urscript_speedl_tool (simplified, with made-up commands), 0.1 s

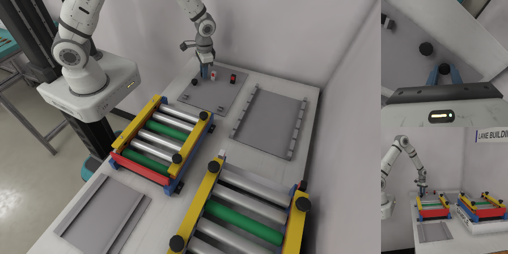R 42 610 810, -1 100 0, -25 0 97, 28. Base. Camera 1501, -2 78 63, 100 3 0

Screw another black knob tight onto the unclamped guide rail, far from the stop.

speedl(in_tool([0.000, 0.000, -0.068, 0.00, 0.00, 0.00]), a=5)
rq_move(254)
set_base([0.000, 0.000, 0.00])
